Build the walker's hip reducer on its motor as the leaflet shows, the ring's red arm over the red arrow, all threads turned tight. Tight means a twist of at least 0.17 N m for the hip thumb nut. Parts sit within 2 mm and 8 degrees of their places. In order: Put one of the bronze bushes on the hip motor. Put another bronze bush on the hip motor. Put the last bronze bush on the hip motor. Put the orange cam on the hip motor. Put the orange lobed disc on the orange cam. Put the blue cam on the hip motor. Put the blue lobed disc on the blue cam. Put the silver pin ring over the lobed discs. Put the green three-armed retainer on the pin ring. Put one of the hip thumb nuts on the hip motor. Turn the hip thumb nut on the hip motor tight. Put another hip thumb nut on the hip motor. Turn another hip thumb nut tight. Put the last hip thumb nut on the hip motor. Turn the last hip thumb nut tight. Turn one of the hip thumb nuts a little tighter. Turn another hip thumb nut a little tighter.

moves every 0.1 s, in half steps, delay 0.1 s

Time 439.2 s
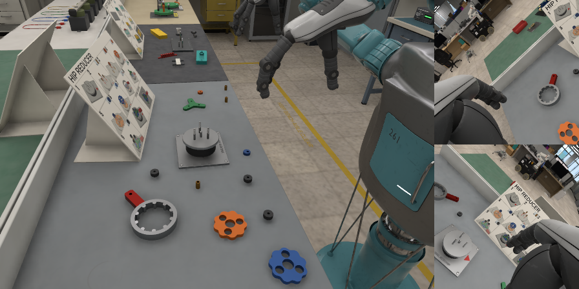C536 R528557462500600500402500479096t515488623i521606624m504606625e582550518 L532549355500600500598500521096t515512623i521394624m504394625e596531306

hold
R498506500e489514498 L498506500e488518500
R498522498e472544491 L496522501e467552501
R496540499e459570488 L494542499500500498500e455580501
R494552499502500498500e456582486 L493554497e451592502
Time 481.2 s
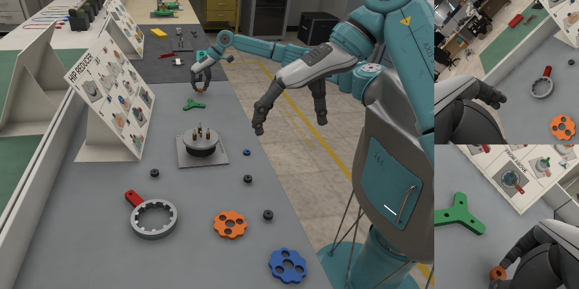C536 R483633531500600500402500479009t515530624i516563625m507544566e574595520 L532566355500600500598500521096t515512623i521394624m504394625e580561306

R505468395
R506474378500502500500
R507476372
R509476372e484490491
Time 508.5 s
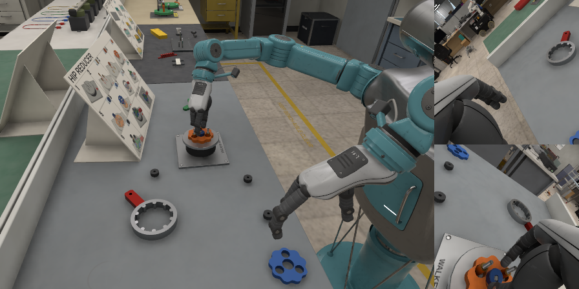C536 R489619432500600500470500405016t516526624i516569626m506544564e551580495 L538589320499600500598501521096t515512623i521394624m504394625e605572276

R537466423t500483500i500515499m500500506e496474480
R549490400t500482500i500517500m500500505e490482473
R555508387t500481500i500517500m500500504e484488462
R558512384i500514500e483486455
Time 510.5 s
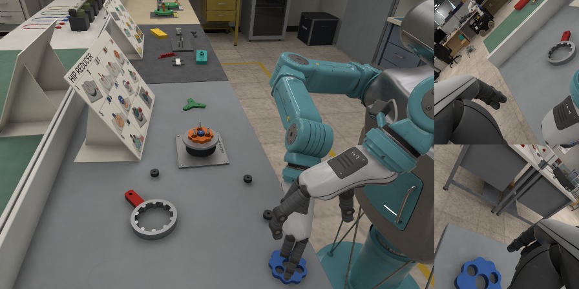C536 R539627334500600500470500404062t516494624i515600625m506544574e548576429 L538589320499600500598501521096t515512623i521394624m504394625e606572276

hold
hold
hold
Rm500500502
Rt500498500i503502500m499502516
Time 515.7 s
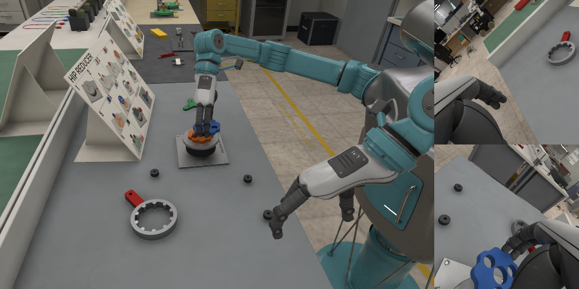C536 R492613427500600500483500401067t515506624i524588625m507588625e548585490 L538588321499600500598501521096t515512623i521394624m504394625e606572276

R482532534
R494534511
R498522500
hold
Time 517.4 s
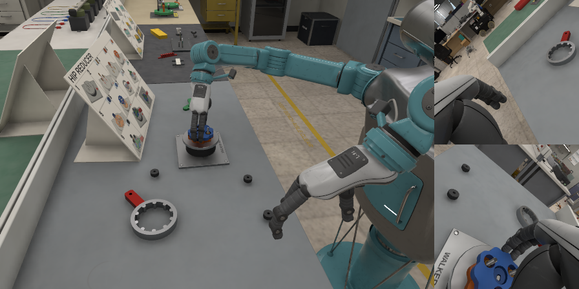C536 R489622431497600501484501401068t515506624i524588625m507588625e549590492 L538589320499600500598501521096t515512623i521394624m504394625e606572276

hold
R500502500
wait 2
Rt500505500i500498500m500498500
Rt501500500i501500500m500499500
Rt500499500i500501500m500501500
Rt500498500i500502500m500502500
Rt500498500i499502500m500503500
Rt500497500i499503500m500503500
Rt500495500i500504500m500504500
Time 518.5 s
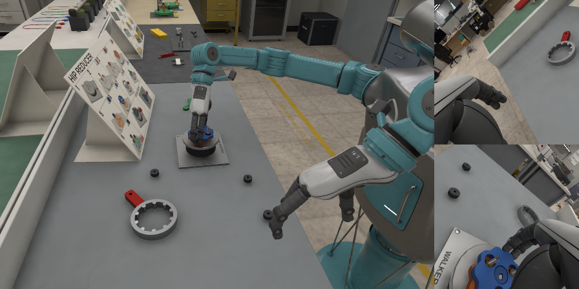C536 R489623431497600501484501401073t516504624i523591625m506591625e549590493 L538589320499600500598501521096t515512623i521394624m504394625e606572276

Rt500495500
Rt500495500
Rt500499500
Rt500501500
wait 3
R500480500
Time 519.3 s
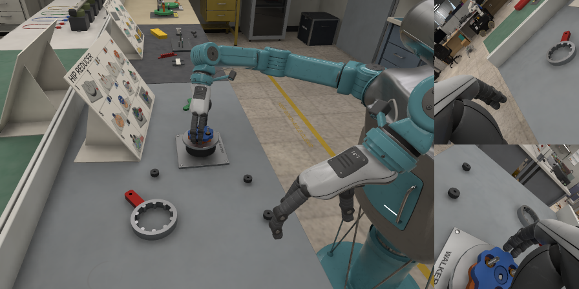C536 R489623431497600501484501401080t516499624i523594625m506595625e549590493 L538589320499600500598501521096t515512623i521394624m504394625e606572276

R502458500
R515438501500502500500e505468505
R531430502500506500500e512464518
R558442505500512498500e527476541 L500500500
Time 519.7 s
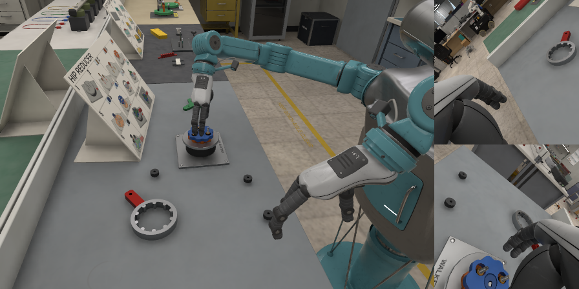C536 R491613431497600501483501402080t516499624i523594625m506595625e549586493 L538589320499600500598501521096t515512623i521394624m504394625e606572276

R582462504497516496500e536488556
R583474506497516496500e540494557
R572480504497512496500
R554488503499508496500
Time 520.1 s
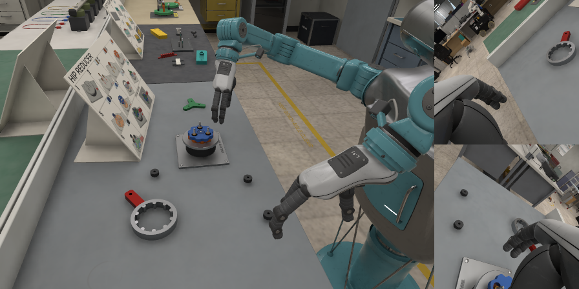C536 R507605432498600500472500404080t516499624i523594625m506595625e556582503 L538589320499600500598501521096t515512623i521394624m504394625e606572276

R537490503500506498500
R521496502
hold
hold
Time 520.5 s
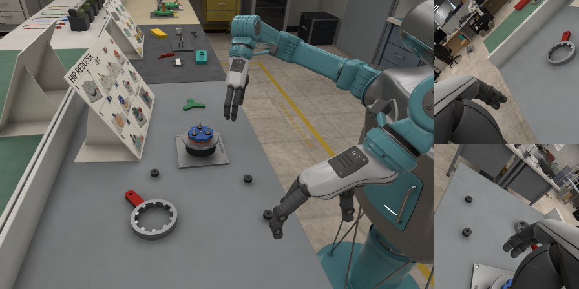C536 R514603433499600500469500405080t516499624i523594625m506595625e560582508 L538588320499600500598501521096t515512623i521394624m504394625e605572276

hold
hold
B505495506
B514487516
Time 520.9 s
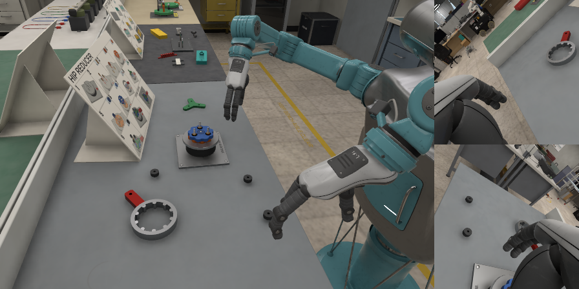C536 R514603433500600500469500405080t516499624i523594625m506595625e560582508 L538588320499600500598501521096t515512623i521394624m504394625e605572276

R496502501 B524478526
B532471535
B539465543
B543462548
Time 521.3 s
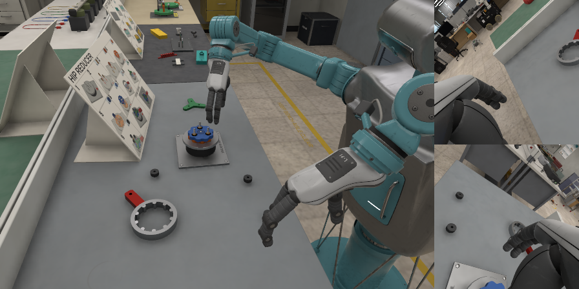C536 R495603426499600500479500402080t516499624i523594625m506595625e533582506 L531588317499600500595501531096t515512623i521394624m504394625e603572280

B546460551
B546460551
B543462548
B539465543
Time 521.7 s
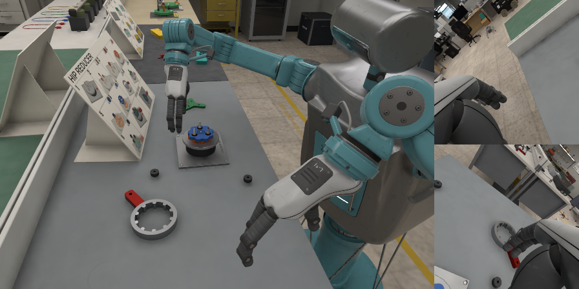C536 R470603413500600500495500400080t516499624i523594625m506595625e495582497 L522589311499600500589501546096t515512623i521394624m504394625e600572286

B533471537
B524478528
B515486517
B506495507
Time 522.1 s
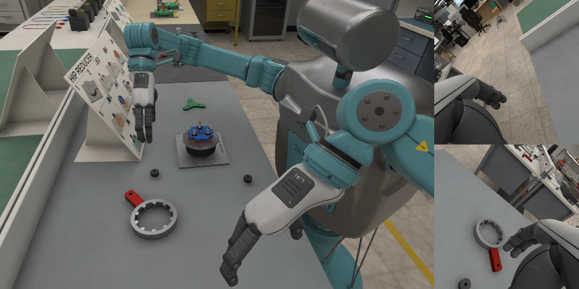C536 R456603404500600500504500400080t516499624i523594625m506595625e474582490 L517589307500600500585500553096t515512623i521394624m504394625e597572288

hold
hold
hold
hold
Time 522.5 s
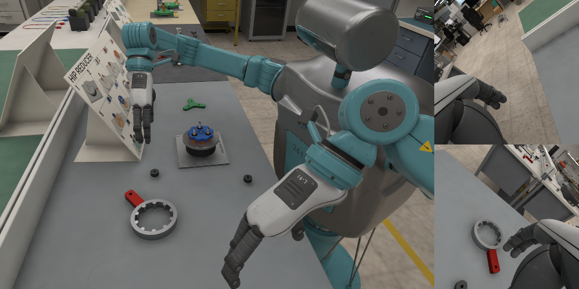C536 R457603403500600500504500400080t516499624i523594625m506595625e474582490 L518588306499600500584501554096t515512623i521394624m504394625e597572288

hold
hold
R496510482500490500500t500497500i501503500m500503500
R493522465498478500500t500496500i501504500m500504500
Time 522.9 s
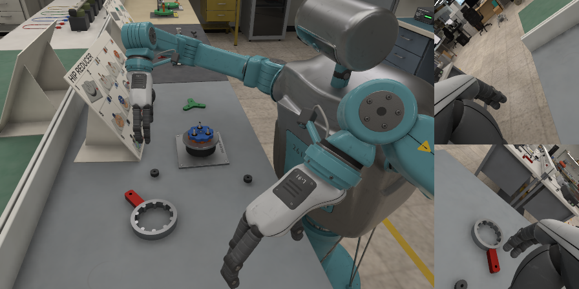C536 R456604402500600500507500400082t515498624i524595625m506595625e473582488 L518588307499600500584501554096t515512623i521394624m504394625e597572288

R492530449498466498500i500503500
R490534441498456498500
R489538435496446501500
R488540431496440499500
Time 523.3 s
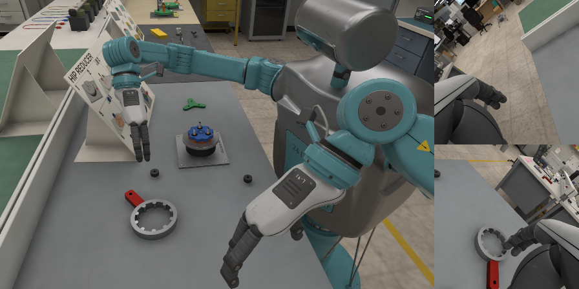C536 R454610392501600498532498405088t515495624i524598625m506598625e470585478 L518589306499600500584501554096t515512623i521394624m504394625e597572288

R486540433498444498500
R488540439498452500500
R492540449498464500500
R494542460498476500500
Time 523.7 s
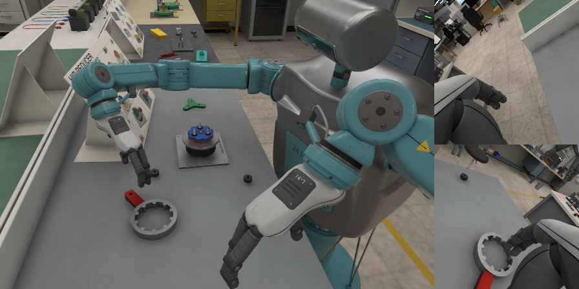C536 R452619378503600497566495425088t515495624i524598625m506598625e468589455 L518589306499600500584501554096t515512623i521394624m504394625e597572288

R496540478498488500500
R496534493e500508490
R498520498
hold
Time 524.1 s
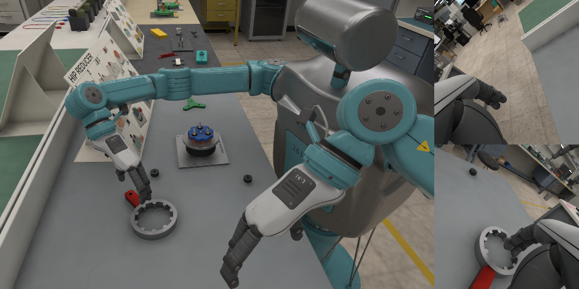C536 R451627374504600496572495431088t515495624i524598625m506598625e470591446 L518589306499600500584501554096t515512623i521394624m504394625e597572288

hold
hold
R502520502
R503540504502500502500
R501546504
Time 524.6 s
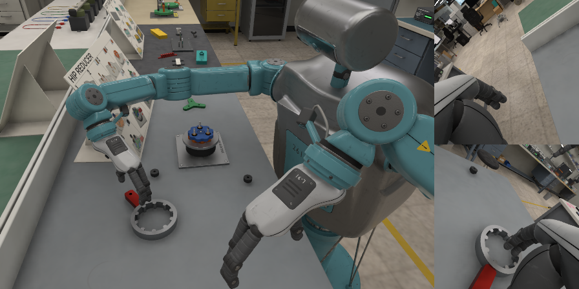C536 R452630374504600496572495430088t515495624i524598625m506598625e469594447 L518589306499600500584501554096t515512623i521394624m504394625e597572288

R500538502
R500522500
R500508500
hold
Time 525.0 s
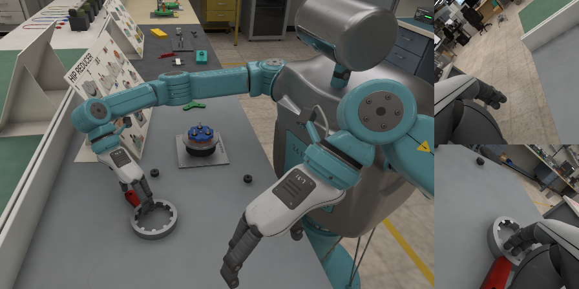C536 R452636374503600497572496431088t515495624i524598625m506598625e469596448 L518589306499600500584501554096t515512623i521394624m504394625e597572288

Rt500503500i500497500m500496500
Rt500508500i500491500m500491500
Rt500512500i500488500m500487500
Rt499502500i500499500m500499500
Rt500506500i500498500m500497500
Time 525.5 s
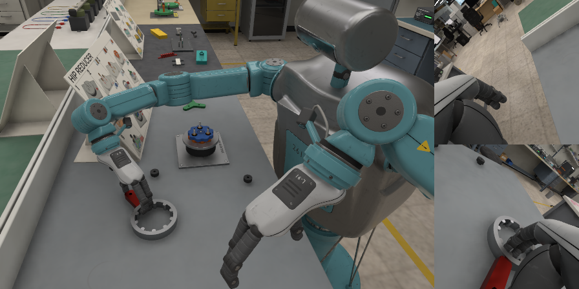C536 R452636374503600497572496431071t516504625i524589625m506589625e469597448 L518589306499600500584501554096t515512623i521394624m504394625e597572288

Rt500514500i499494500m500494499
Rt501525499i499487500m500487499
hold
Rt501524498i499487500m500487499
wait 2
R500480502
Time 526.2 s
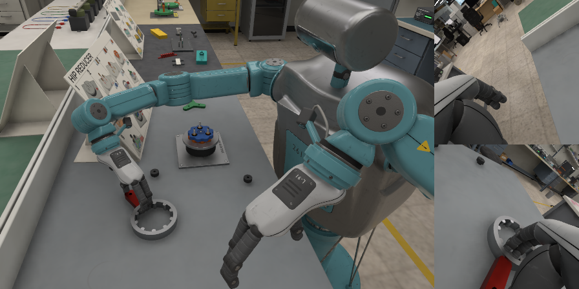C536 R452636374503600497572496431067t515506625i524587625m506587625e469596448 L518589306499600500584501554096t515512623i521394624m504394625e597572288

R501456504
R508434519500506500500
R518424537500510498500e491466555
R523422554498514498500
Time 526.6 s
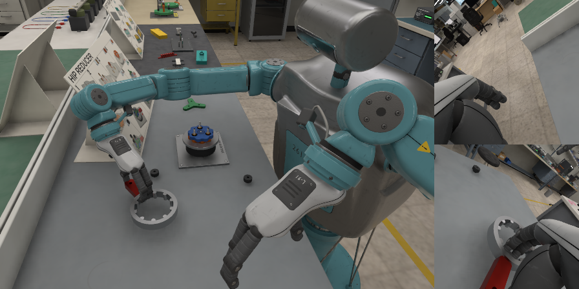C536 R453626377503600498570497428067t515506625i524588626m506588625e469593450 L518589306499600500584501554096t515512623i521394624m504394625e597572288

R530428565498516498500
R534442575500520498500
R537456582500522498500
R541472590500522498500
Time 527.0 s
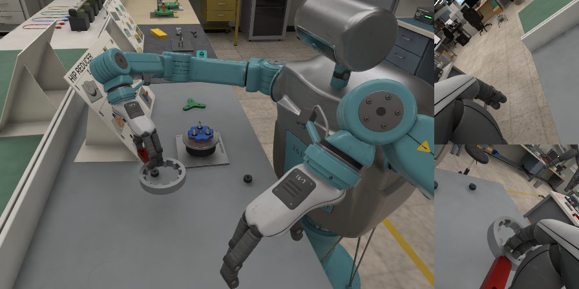C536 R460612394502600497558496419067t515506625i524588626m506588625e469588474 L518589306499600500584501554096t515512623i521394624m504394625e597573288

R542484594500522498500
R542494596500522498500e542500614
R542498594500524498500e551498610
R542500594500524498500e560502604
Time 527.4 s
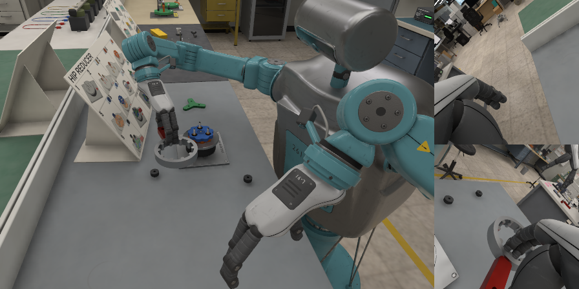C536 R468610412501600496545496411067t515506625i524588626m506588625e474588493 L518589306499600500584501554096t515512623i521394624m504394625e597573288

R542500594500522498500e569502600
R542500594500522498500e581500596
R542498594500520498500
R542498594500518498500
